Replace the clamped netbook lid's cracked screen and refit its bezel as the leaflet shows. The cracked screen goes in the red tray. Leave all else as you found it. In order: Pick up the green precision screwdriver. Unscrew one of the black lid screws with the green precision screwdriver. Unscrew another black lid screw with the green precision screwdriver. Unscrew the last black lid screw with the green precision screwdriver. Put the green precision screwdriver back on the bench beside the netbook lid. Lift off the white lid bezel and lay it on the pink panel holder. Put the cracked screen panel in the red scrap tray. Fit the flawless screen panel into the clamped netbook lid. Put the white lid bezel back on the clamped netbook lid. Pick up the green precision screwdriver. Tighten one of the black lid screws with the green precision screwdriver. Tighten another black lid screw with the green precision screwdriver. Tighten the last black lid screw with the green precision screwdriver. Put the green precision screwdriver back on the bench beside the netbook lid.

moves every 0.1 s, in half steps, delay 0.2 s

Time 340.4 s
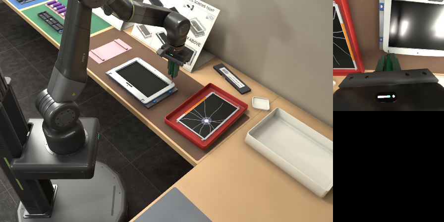C546 R512705502499600499420500559017e444596465

R499494499500446500500
R499494499500406500500
R499498499500390500500
R499498499500388500500
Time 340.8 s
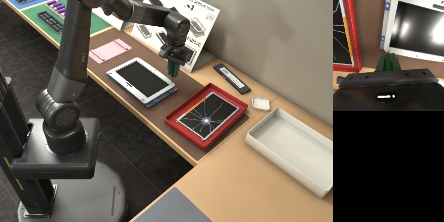C546 R512704502499600499405500532017e444596465

R499498499500386500500
R499498499501386499500
R499500499501386499500
R499500499500386500500
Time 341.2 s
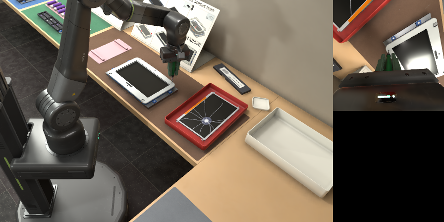C546 R512704502500600499414500448017e443596464

R499500499500386500500
R499498499500388500500
R499498499499388499500
R499498499499386499500
